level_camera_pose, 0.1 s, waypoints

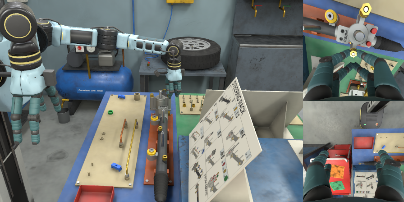R -253 346 549, 0 100 0, 6 0 100, 112, tips 19 -66 131, 19 66 131, -19 66 131, -19 -66 131. L 100 612 1203, 0 100 0, -19 0 98, 8, tips 18 11 130, 19 -13 130, -19 -5 130, -19 4 130. Base. Camera 757, 0 47 88, 100 0 0
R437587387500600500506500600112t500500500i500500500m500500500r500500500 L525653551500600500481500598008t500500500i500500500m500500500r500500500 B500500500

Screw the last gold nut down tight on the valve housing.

L525653549500600499512501599000t500472482i500541468m500539465r500460464
